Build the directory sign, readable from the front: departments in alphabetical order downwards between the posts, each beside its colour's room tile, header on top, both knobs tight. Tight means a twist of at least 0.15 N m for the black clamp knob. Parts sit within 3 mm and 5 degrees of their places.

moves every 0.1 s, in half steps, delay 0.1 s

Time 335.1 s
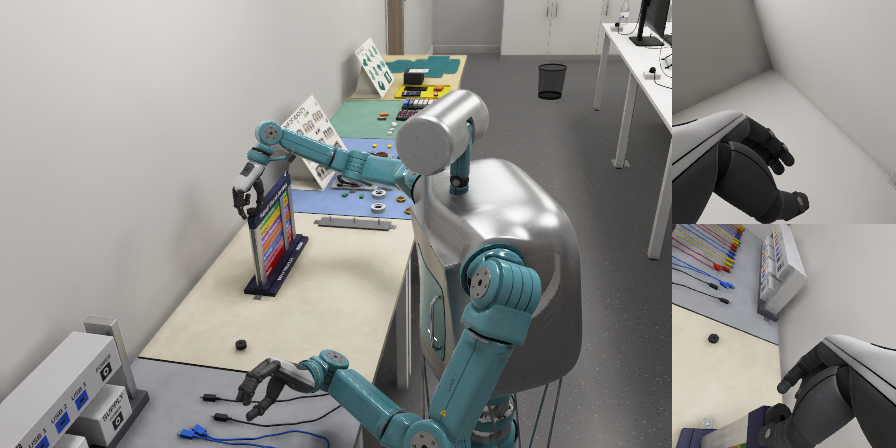C528 R436682620500600501430500429023t513519625i515570625m506544574e512665646 L454694450441517421511598513032t514477625i521430625m504430625e537713439

R490500563t502503500
R454502561t500501500
R446502522
R459502478i500495499
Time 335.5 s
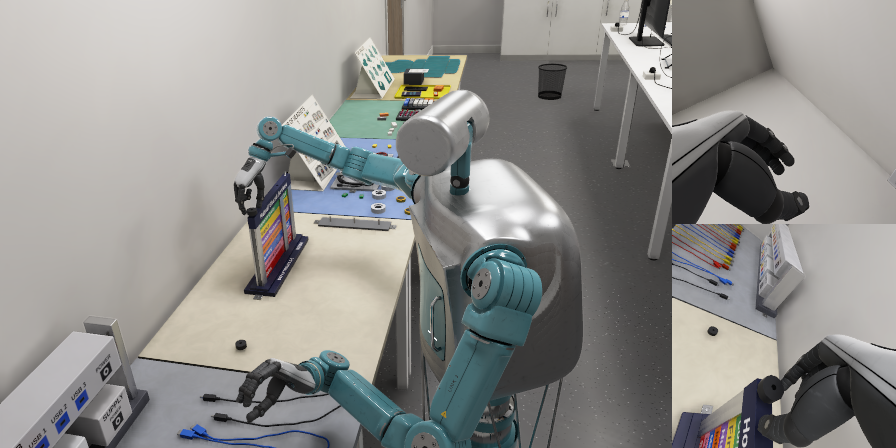C528 R433682630500600500430500429019t516524625i515572626m506544574e513663647 L454694450441518421511598513032t514477625i521430625m504430625e538713439

R479498470
R493498486
Ri500501500
hold
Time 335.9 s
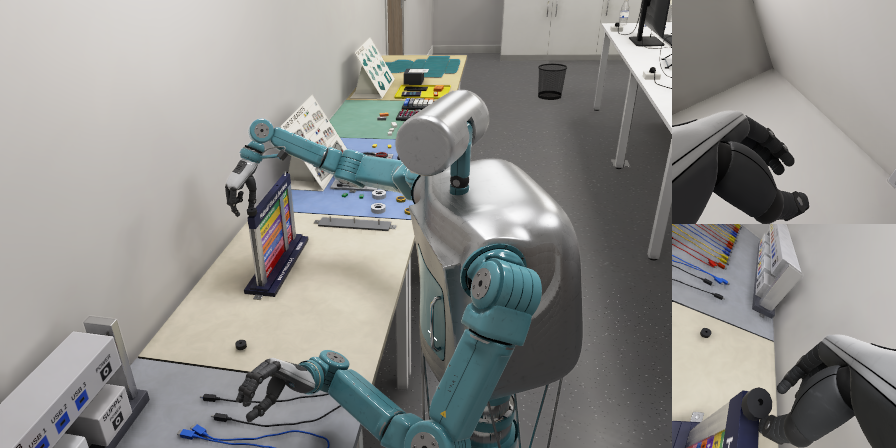C528 R429682626500600500430500429018t515524625i515570625m506544574e507663643 L454694450441517421511598513032t514477625i521430625m504430625e537713439

R506500491
R528500466
R553500452t501500500
R557500480t507503500
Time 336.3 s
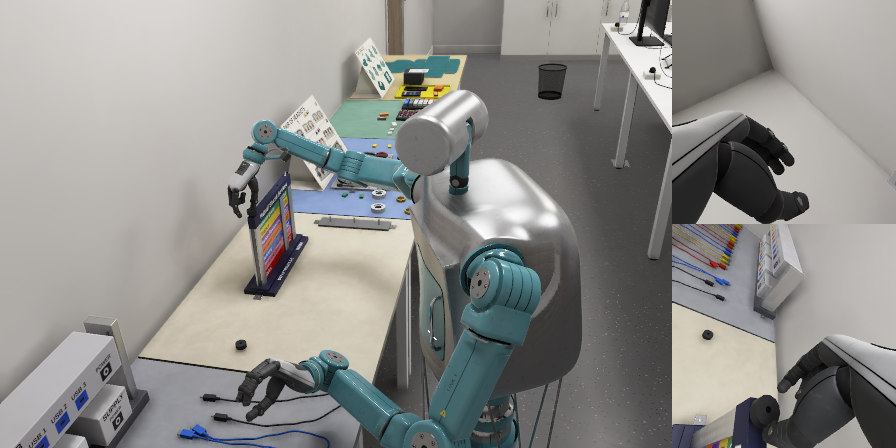C528 R433682622500600501430501429025t508517625i515570625m506544574e510664644 L454694451441517421511598513032t514477625i521430625m504430625e537713439

R536502523t508508499
R490502563t502503499
R455502564t500501500
R447502520i499495499
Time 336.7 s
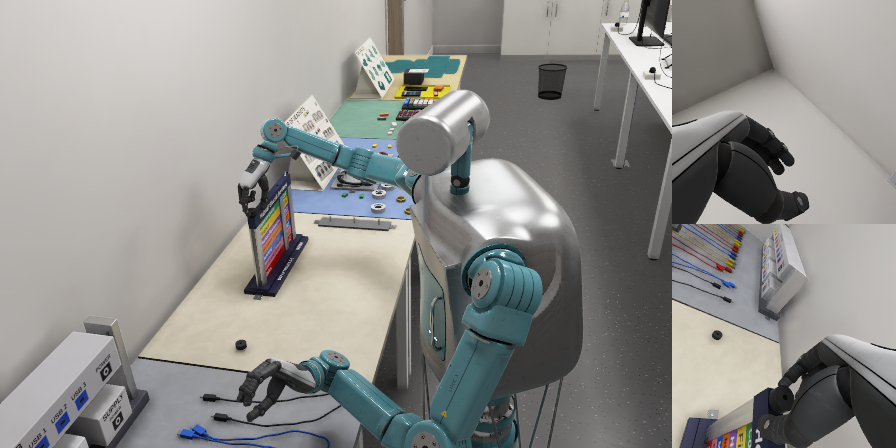C528 R436682627500600500430500428021t516524624i515577626m506544574e516664648 L454694450441517421511598513032t514477625i521430625m504430625e537713439

R466500467i500494499
R508498436t499500500i500498500
R545498440
R556500479t505505500
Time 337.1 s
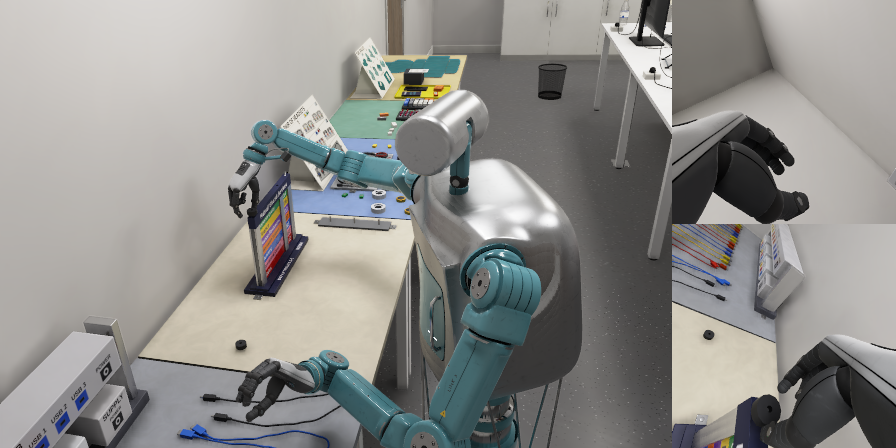C528 R433682622500600501430501429026t509516625i515570625m506544574e510665644 L454694450441517421511598513032t514477625i521430625m504430625e537713439

R537500525t506508499
R490500563t502502500
R454502563
R447504520
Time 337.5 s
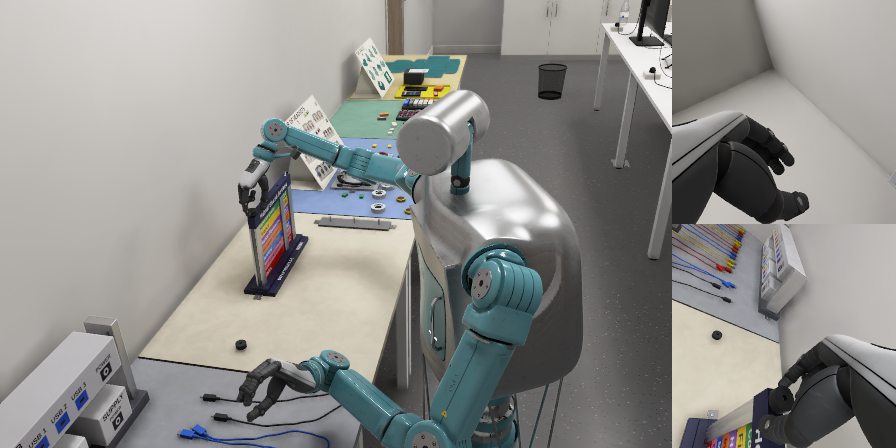C528 R436682627500600500430500428021t516524624i515576626m506544574e516664648 L454694450441517421511598513032t514477625i521430625m504430625e537713439

R467502470
R508498436
R544498438
R556500479e554494537
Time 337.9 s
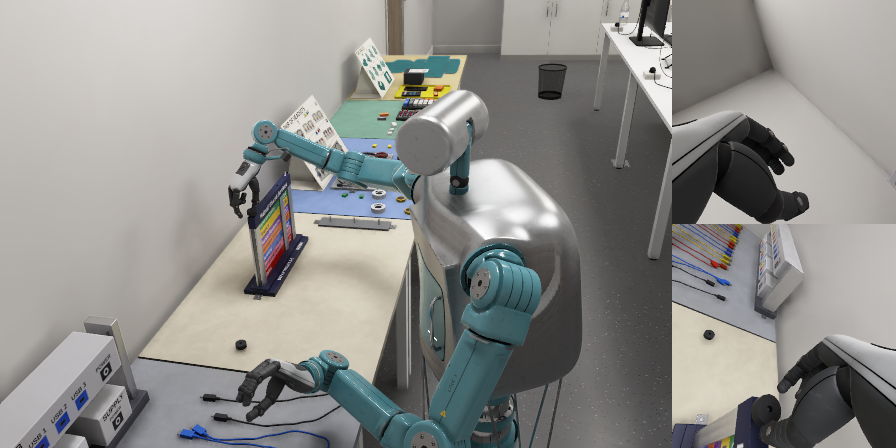C528 R433682622500600501430501429026t510516625i515570625m506544574e509665644 L454694450441517421511598513032t514477625i521430625m504430625e537713439

R537500525t506508499
R492500564t502503499
R454502561t500501500
R444502523
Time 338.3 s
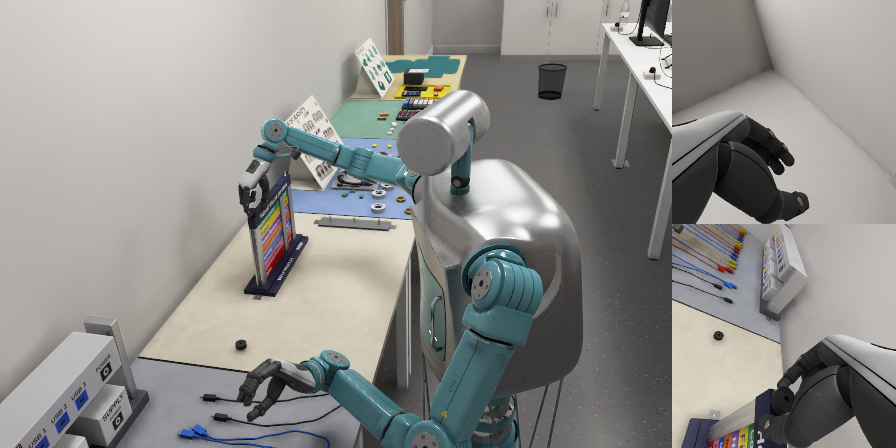C528 R437682626500600499431500428020t516524624i517576626m506544574e516664648 L454694450441517421511598513032t514477625i521430625m504430625e537713439

R462502476t499499500i498494499
R507498438i500499500
R545498436
R556500479
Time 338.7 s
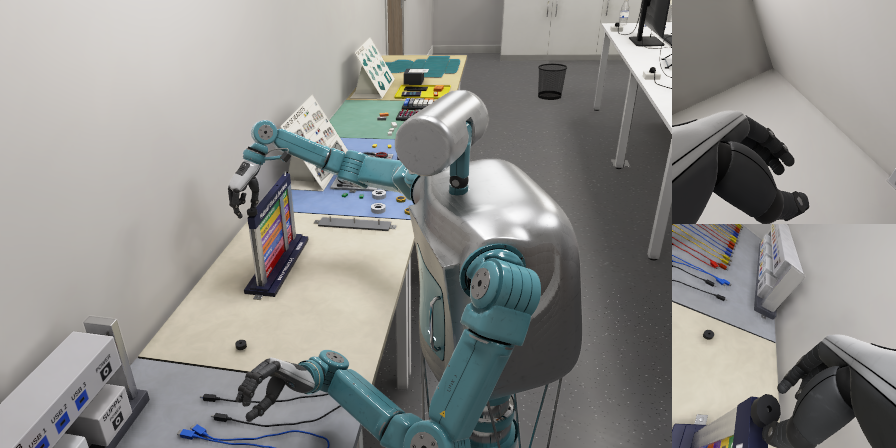C528 R432682622500600501430500429023t504519623i515570625m506544574e510665644 L454694450441517421511598513032t514477625i521430625m504430625e537713439

R543498521t516506502
R497496557t512505501
R456502562t503501500
R443504525
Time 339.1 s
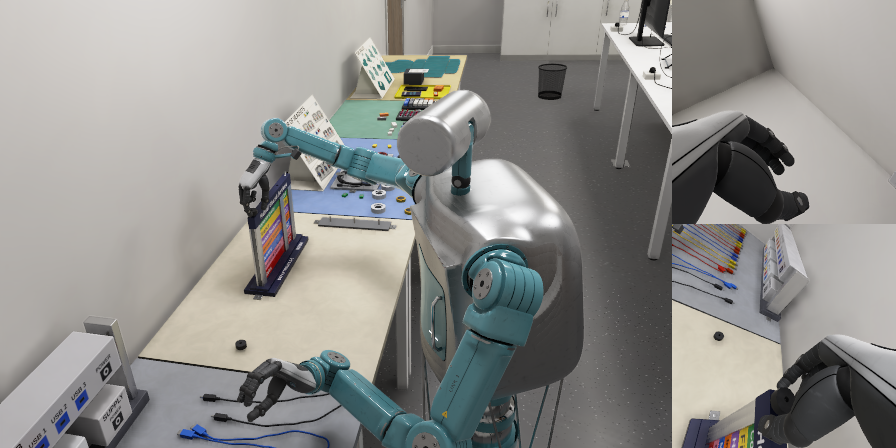C528 R437682626500600499431500427019t516524625i518574626m506544574e516664648 L455694450441517421511598513032t514477625i521430625m504430625e537713439

R456504485t498499500i497494499
R505500439i499498500
R546496437t499500500
R556500479
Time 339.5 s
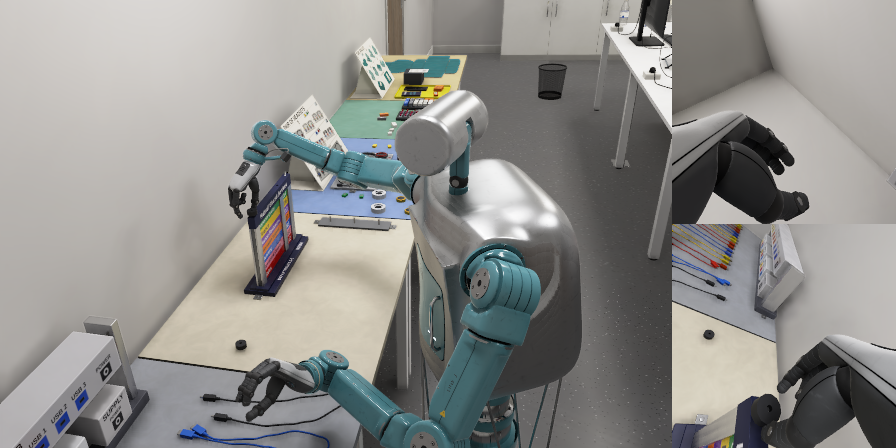C528 R433682622500600501430501429023t505518624i515570626m506544574e509665644 L454694450441517421511598513032t514477625i521430625m504430625e537713439

R541498522t515507501
R494498558t507504500
R461502562t501501500
R466502521
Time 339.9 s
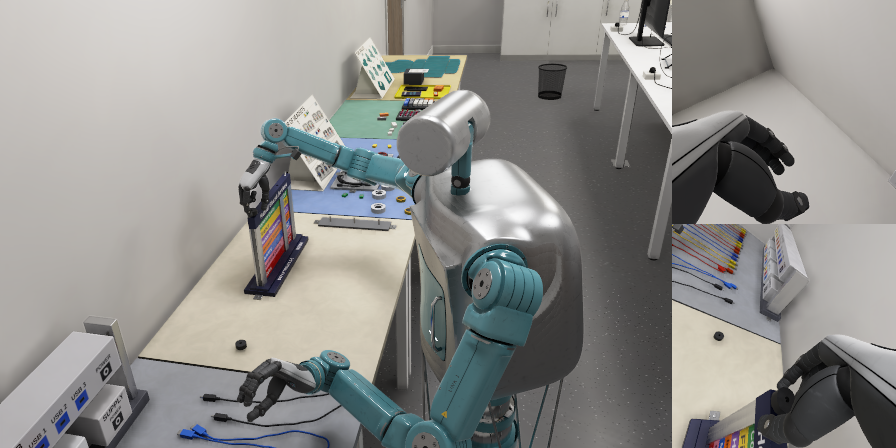C528 R437682626500600499431500428020t516524625i517574626m506544574e516665648 L454694450441517421511598513032t514477625i521430625m504430625e537713439

R490504483
R506500468i499496499
Ri500499500
hold
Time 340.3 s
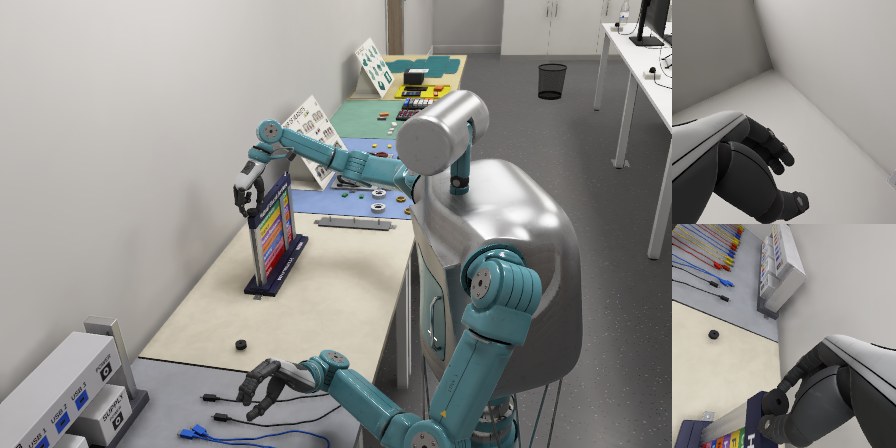C528 R435682624500600500430500429018t516524624i515570625m506544574e512665646 L454694450441517421511598513032t514477625i521430625m504430625e537713439

hold
hold
Rt500501500i500498500
Rt500505500i500493500
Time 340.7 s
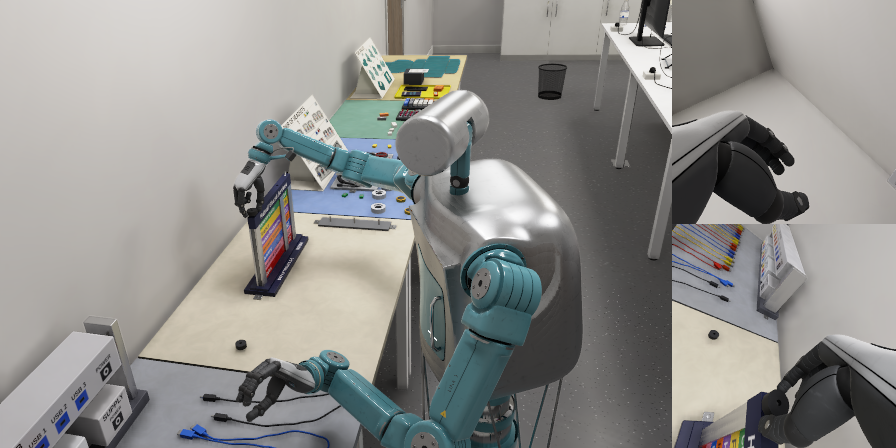C528 R435682624500600500430500429018t515524625i515570626m506544574e513665646 L454694450441517421511598513032t514477625i521430625m504430625e537713439

R500502500
Rt499502500i500493500
Rt500508498i501490497
Rt502521493i504479492m500500497
Rt503532487i506469485
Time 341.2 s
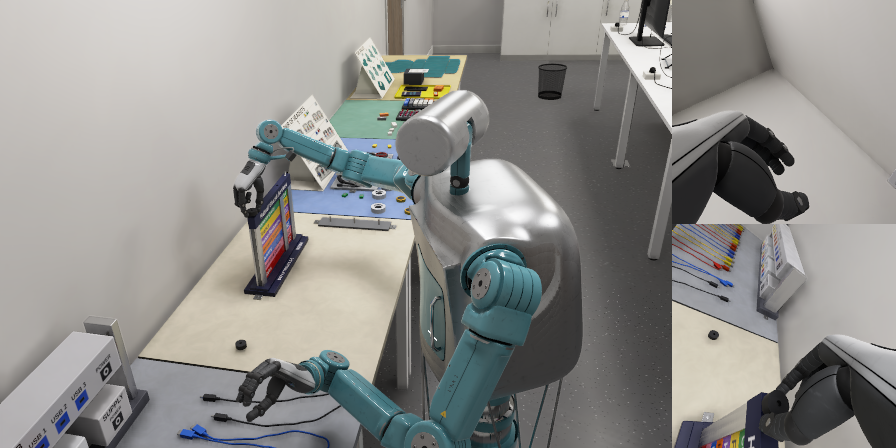C528 R435682624500600500430500429014t515526625i515566626m506544574e513665646 L454694450441517421511598513032t514477625i521430625m504430625e537713439

R502500501500510500500t503533487i506468485m500500497
R502500501500524500500i505467485m500500497
R500500500500536500500m500500497
R500500500500540500500m500500497e528490517
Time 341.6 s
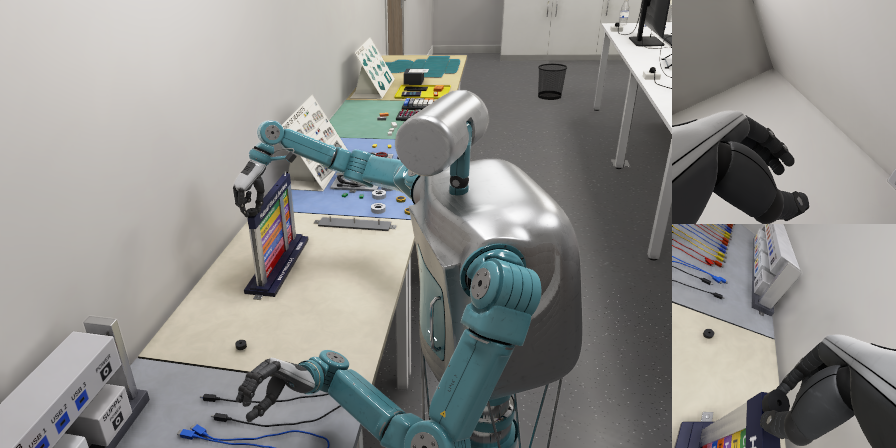C528 R435682624500600500424500435011t515528624i515564625m507544570e514665647 L454694450441517421511598513032t514477625i521430625m504430625e537713439

R500500500500540500500t505532487m500500497
R500500500500540500500
R499500502500540500500t509532487m500500497
R501500503500540500500
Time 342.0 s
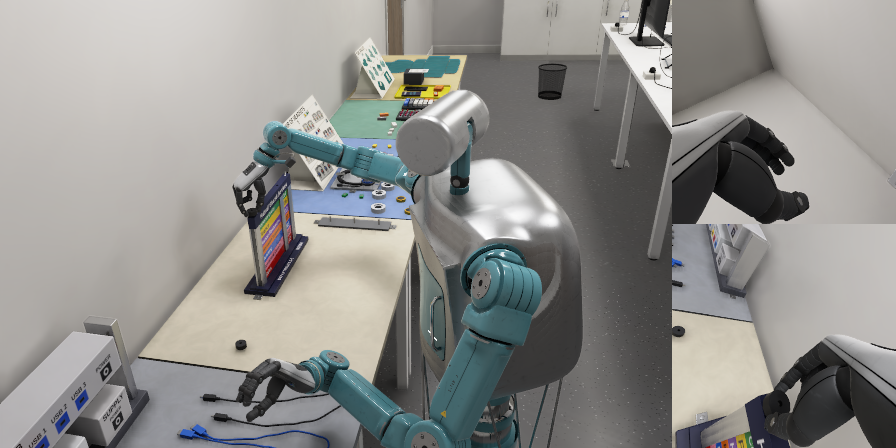C528 R435682624500600500409500460010t510528624i518563625m507544566e519663650 L454694450441517421511598513032t514477625i521430625m504430625e537713439

R501500503500540500500
R500498504500540500500t514532487i503470486m500501498
R500498504502534501500
R500498504502524501500t519532487
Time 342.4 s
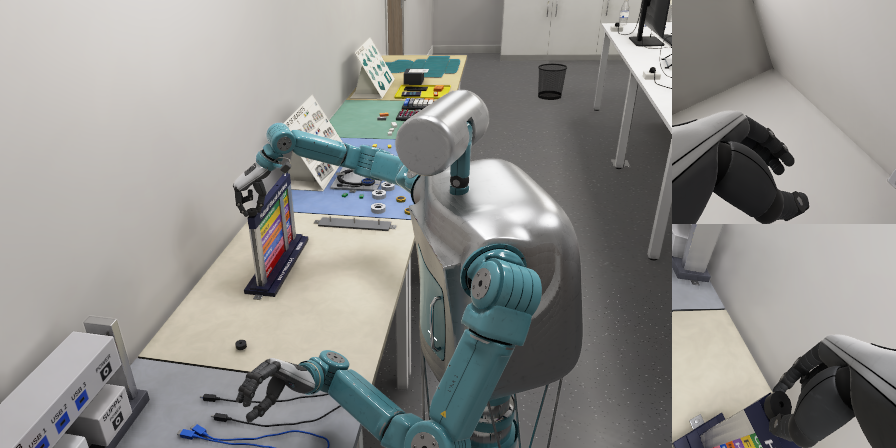C528 R435682624500600500401500487009t506530623i518562625m507544564e520663651 L454694450441518421511598513032t514477625i521430625m504430625e537713439

R501500503500498500500
R501500503t521532487
hold
Rt521533486i504471487
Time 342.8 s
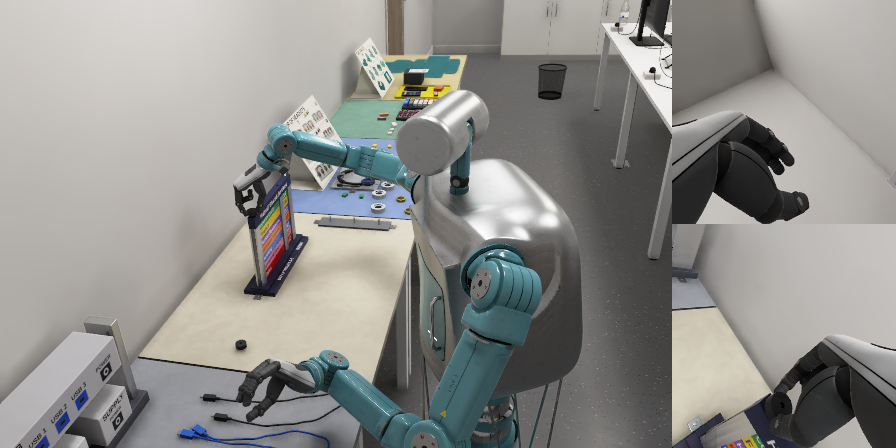C528 R435682624500600500400500491009t506529623i517562625m507545563e521663651 L454694450441517421511598513032t514477625i521430625m504430625e537713439

R501500503
Rt518529490i503475489
Rt509512498i501489497
Rt499500500i499500500
Rt500499500i499501500
Rt501498500i499502500
Rt502498500i499502500
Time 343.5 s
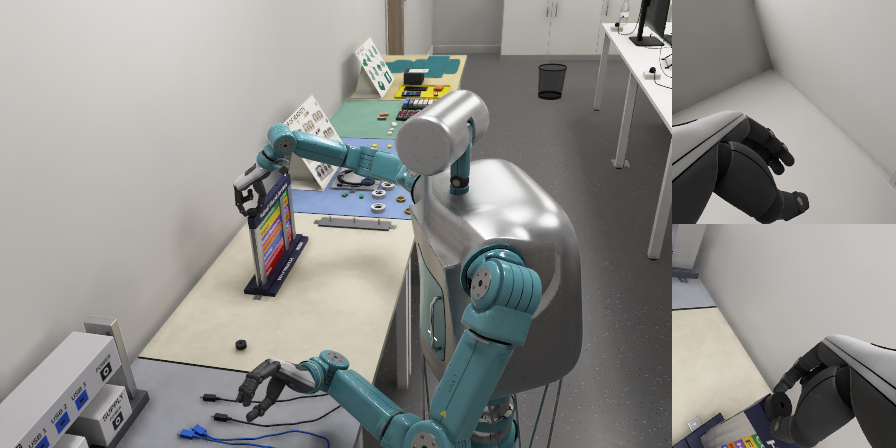C528 R435682623500600500400500491012t504528623i518564626m507545563e520663651 L454694450441517421511598513032t514477625i521430625m504430625e537713439

Rt502495500i499504500m500500501
Rt505492500i499509499m500499505
Rt507494501i498510499m500498507
Rt507497501i499505500m500498508
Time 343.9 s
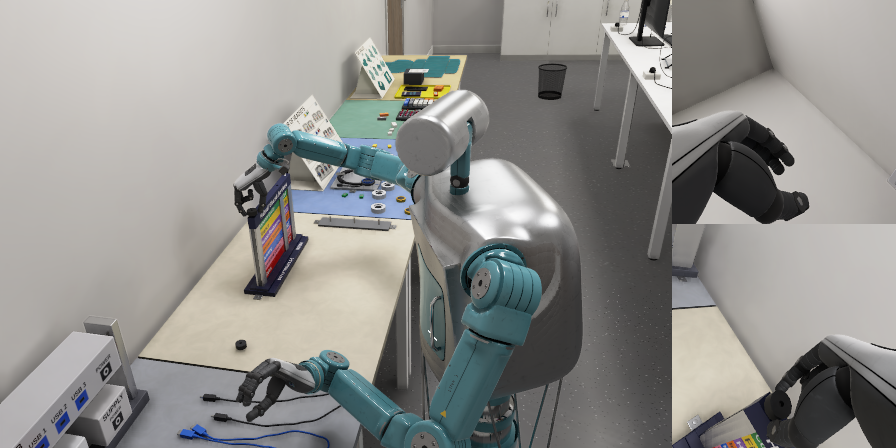C528 R435682624500600500400500491019t507523623i517569625m507545564e520663651 L454694450441517421511598513032t514477625i521430625m504430625e537713439

Ri499500501m500500506
R500492500t503501500i500498500
R500480500m500501502
R500468500
